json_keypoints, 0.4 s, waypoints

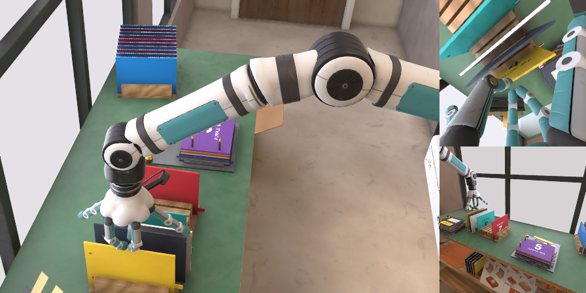R 753 137 180, 0 -1 -100, -4 100 -1, 12, tips 0 -14 146, 113 -37 129, 8 11 146, -8 11 146, -113 -37 129. Base. Camera 462 920 1076, 11 -78 -61, -98 -19 6
{"arm": {"points": [752.6, 138.1, 300.5, 753.3, 121.4, 180.6, 752.0, 152.9, 180.4], "thumb": [0.0, -14.0, 146.5], "index": [113.2, -36.8, 128.8], "middle": [8.3, 11.1, 146.5], "ring": [-7.9, 10.9, 146.5], "little": [-113.1, -37.0, 128.9]}, "base": [0.0, 0.0, 0.000]}

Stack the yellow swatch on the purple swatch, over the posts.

{"arm": {"points": [756.1, 136.1, 268.7, 756.1, 120.8, 148.7, 754.6, 152.0, 148.7], "thumb": [0.0, -13.3, 146.5], "index": [113.9, -37.1, 127.9], "middle": [7.7, 11.0, 147.0], "ring": [-8.6, 10.4, 146.2], "little": [-113.8, -37.2, 128.0]}, "base": [0.0, -0.2, 0.000]}
